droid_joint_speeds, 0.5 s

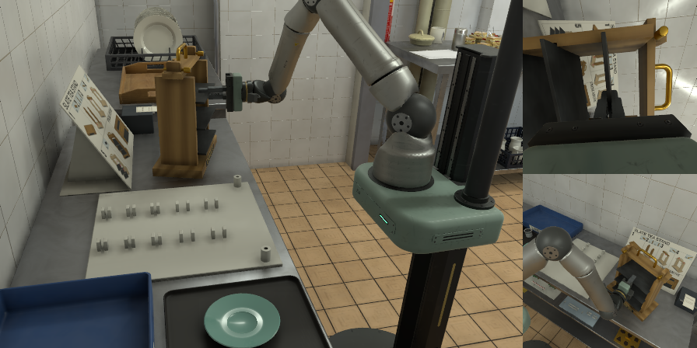R joints 54 42 -10 112 124 80 -64, 484 -442 227, 99 -11 -1, 1 0 100, 6. Torso joints 584. Base. Camera 671 949 650, -24 -86 -45, -97 25 2

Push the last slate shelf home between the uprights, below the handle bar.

[0.00, 0.00, 0.00, 0.00, 0.00, -0.02, 0.01, 0.84, 0.000, 0.000, 0.000, 0.000]
